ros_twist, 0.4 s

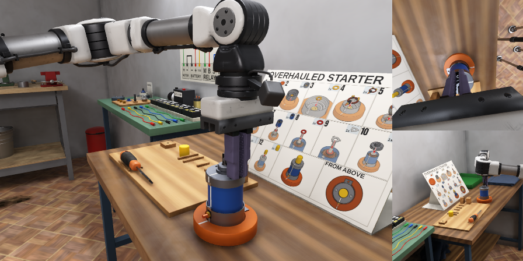R 598 -352 123, 0 -1 -100, -96 29 0, 8. Camera 241 -568 298, 74 63 -25, 64 -77 -2

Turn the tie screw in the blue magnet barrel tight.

twist: {linear: {x: -0.008, y: 0.006, z: 0.000}, angular: {x: 0.01, y: -0.01, z: -1.43}}
gripper: {position: 0.023}
